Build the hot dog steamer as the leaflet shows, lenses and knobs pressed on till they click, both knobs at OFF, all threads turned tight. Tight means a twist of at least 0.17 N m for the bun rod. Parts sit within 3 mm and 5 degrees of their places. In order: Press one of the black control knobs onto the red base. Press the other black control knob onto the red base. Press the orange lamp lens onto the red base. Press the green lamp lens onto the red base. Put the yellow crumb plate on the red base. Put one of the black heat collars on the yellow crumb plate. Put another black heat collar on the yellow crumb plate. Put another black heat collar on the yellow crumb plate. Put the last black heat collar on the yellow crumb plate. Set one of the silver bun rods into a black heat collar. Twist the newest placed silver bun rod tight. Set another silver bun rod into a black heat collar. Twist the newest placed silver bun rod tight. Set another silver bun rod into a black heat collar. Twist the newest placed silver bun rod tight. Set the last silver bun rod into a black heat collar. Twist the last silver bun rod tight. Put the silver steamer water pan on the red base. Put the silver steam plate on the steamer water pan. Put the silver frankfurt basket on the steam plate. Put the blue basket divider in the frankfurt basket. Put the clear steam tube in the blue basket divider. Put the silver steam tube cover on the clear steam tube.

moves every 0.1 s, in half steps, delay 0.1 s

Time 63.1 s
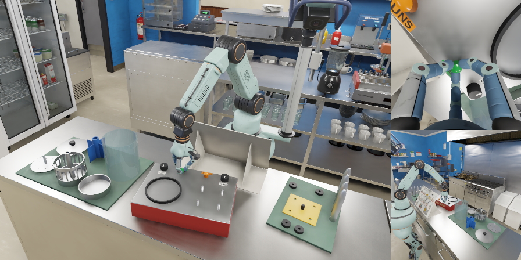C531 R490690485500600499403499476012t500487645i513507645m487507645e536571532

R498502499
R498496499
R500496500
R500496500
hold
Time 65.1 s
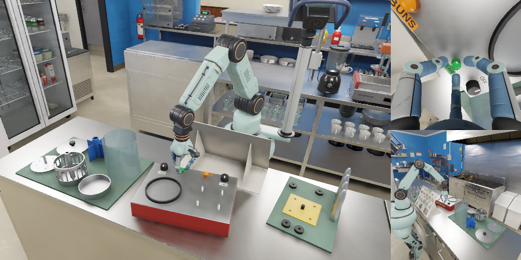C531 R490687485500600500403500476033t500475646i521512646m479513647e538569534

R550482488
R572482479500502500500
R589484476500504500500
R600486474500504500500
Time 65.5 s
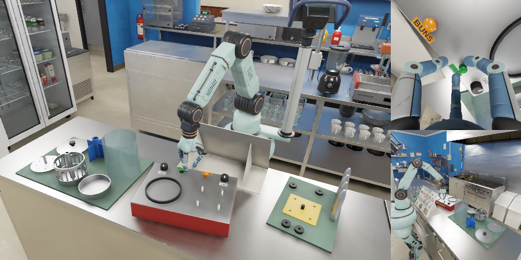C531 R499682483500600500403500477033t500475646i521512646m479513647e544566535

R603488474501504498500
R600492474501504498500
R600498474499504497500
R604500472498506499500
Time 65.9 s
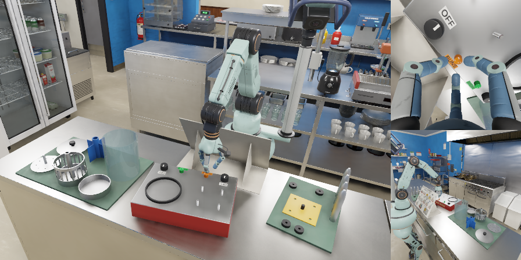C531 R521680477499600500402499480033t500475646i521512646m479513647e554562537

R601504472
R600508474501504498500
R599512473501504498500
R600518471499504497500
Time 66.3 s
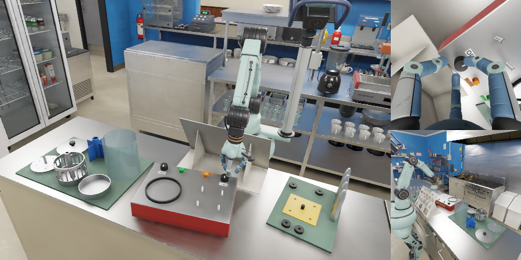C531 R544680471499600500401499484033t500475646i521512646m479513647e561561536

R600522471499504497500
R599522473498504499500
R599524473498504499500
R601524472
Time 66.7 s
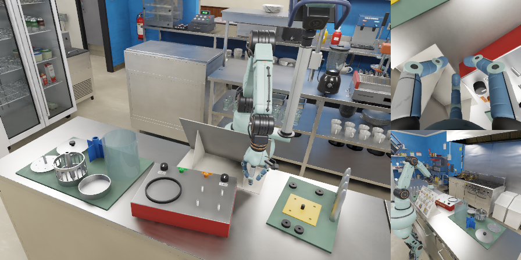C531 R565685465499600500401499487033t500475646i521512646m479513647e568563530

R599524473501504498500
R599524473
R599526473498504499500
R599526473498504499500
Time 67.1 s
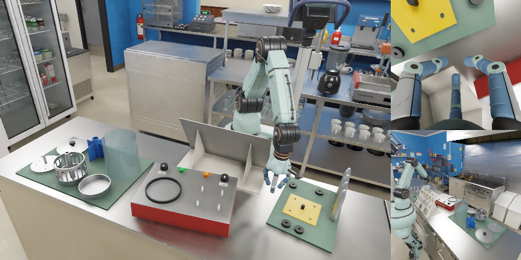C531 R587690460499600501401499489033t500475646i521512646m479513647e577568522

R596524473499504497500
R590522474499504497500
R574518480
R552514487498502499500
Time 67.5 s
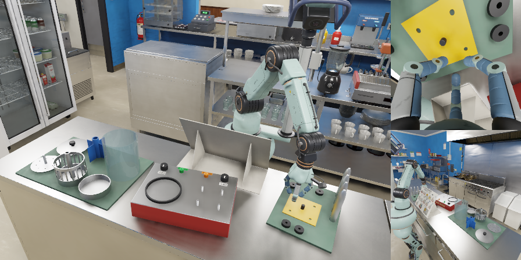C531 R608695454500600500400500493033t500475646i521512646m479513647e587574515

R529508493
R512502496
hold
hold
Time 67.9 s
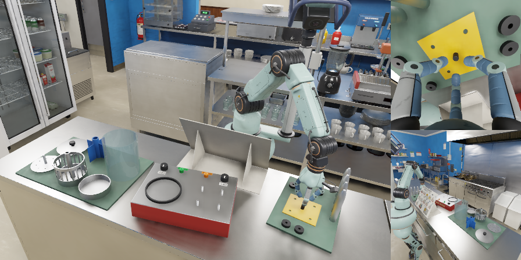C531 R616697452500600500400500494033t500475646i521512646m479513647e591577513

hold
R500510500
R502522501
R502534501
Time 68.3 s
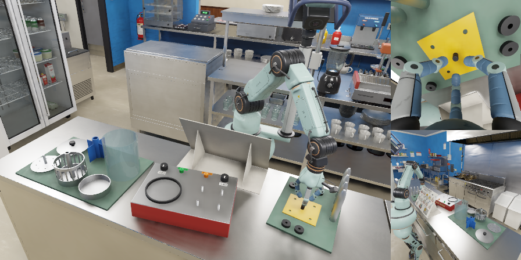C531 R616698452500600500400500494033t500475646i521512646m479513647e591577513

R500540500
R500536500
R500524500
R500512500
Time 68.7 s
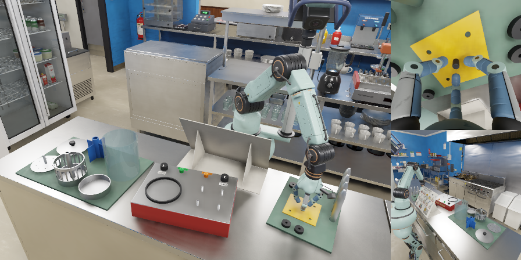C531 R616705452500600500400500494033t500475646i521512646m479513647e592581509

hold
hold
hold
Rt500504500i496498500m504497500
hold
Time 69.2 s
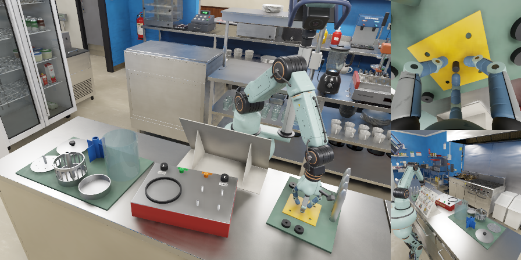C531 R616707452500600500400500494033t500476646i521512646m479513647e592582508

Rt500504500i496498500m504497500
Rt500504500i496498500m505498500
Rt500504500i496498500m505498500
Rt500504500i496498500m505498500
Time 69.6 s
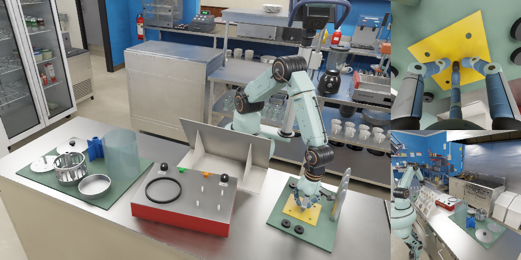C531 R616707452500600500400500494021t500481646i516510647m484509647e592582508

Rt500504500i496497500m505497500
Rt500504500i496497500m504497500
Rt500504501i496497500m505497500
Ri497499500m500500499
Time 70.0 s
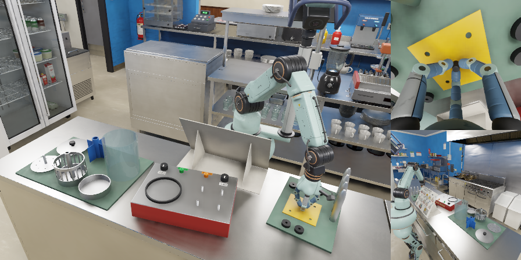C531 R616707452500600500400500494012t500486646i512507647m489507647e592582508

Rt500505497i492496495m508495495
Rt500511493i485492490m516491490
hold
hold
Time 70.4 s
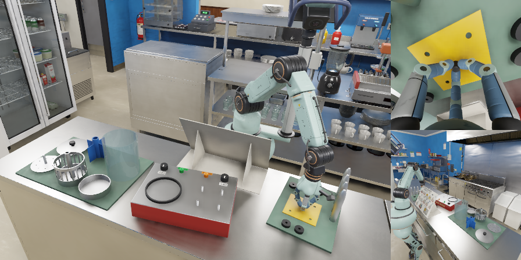C531 R616707452500600500400500494009t500487646i511506646m490506646e592582508

R500492500i487493492m514492491
R500478500
R488468499
R472466498502498501500
